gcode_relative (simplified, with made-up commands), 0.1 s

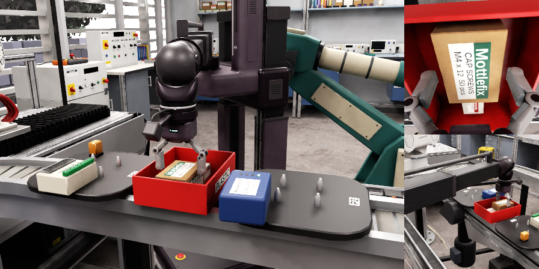R 497 863 50, 0 0 -100, 71 -71 0, 70. Camera 729 1471 304, -40 -88 -27, -91 42 -2

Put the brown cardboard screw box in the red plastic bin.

G91 G1 X-0.6 Y0.4 Z10.0
